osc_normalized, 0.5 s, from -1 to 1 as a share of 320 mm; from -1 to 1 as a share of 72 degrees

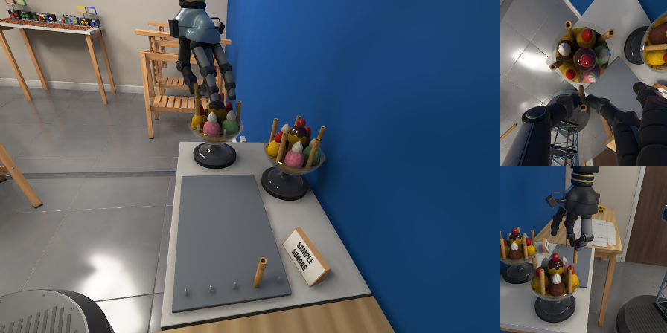R 691 190 256, 3 -7 -100, 41 -91 8, 7, tips 0 -18 176, 30 95 176, 0 13 178, -30 94 177. Camera 508 -415 462, 44 68 -59, 88 -46 12

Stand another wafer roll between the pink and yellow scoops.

[0.001, 0.004, -0.007, 0.000, 0.000, 0.000, 1.00, 0.000, 0.000, 0.000, 0.000, 0.000, 0.000, 0.000, 0.000, 0.000, 0.000, 0.000, 0.000]
